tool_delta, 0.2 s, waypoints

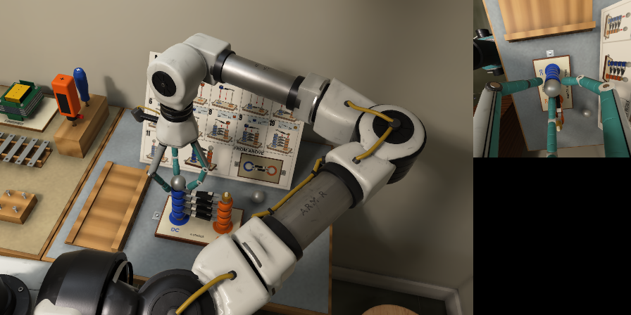R -67 715 571, 0 100 -1, 73 1 68, 41, tips 0 -27 200, 23 13 199, -24 13 200. Base. Camera 870, 6 74 67, 100 -9 0

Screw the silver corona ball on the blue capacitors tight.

R501500500500500459499t500500500i499500500m500500500 B500500500
